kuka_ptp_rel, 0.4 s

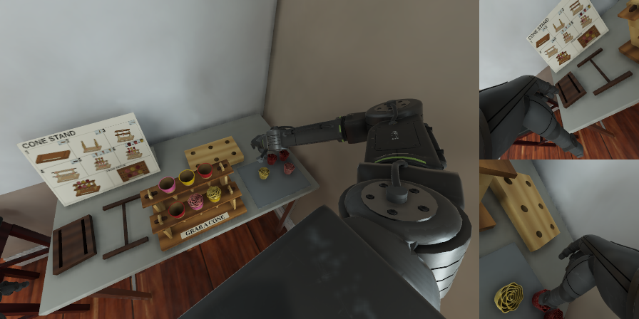R joints 61 72 -98 99 25 -38 59, 494 -409 166, 2 -24 -97, 100 6 1, 43, tips 13 1 105, 13 78 106, 5 36 62, -8 34 55, -18 33 50. L joints -32 56 19 134 40 -65 30, 377 349 262, 0 0 -100, -100 0 0, 81, tips 13 10 103, 18 -89 104, 3 -89 105, -11 -90 102, -24 -88 86. Torso joints 930. Base. Head -34 52. Camera 115 -43 773, 51 -35 -78, -57 -82 0

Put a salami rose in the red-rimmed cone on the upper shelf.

R: PTP_REL {A1 -3.91, A2 -6.25, A3 0.88, A4 -15.78, A5 0.67, A6 -1.52, A7 8.47}
R: GRIP(43.4)
L: PTP_REL {A1 0.00, A2 -0.04, A3 -0.08, A4 -0.07, A5 -0.07, A6 0.09, A7 -0.03}
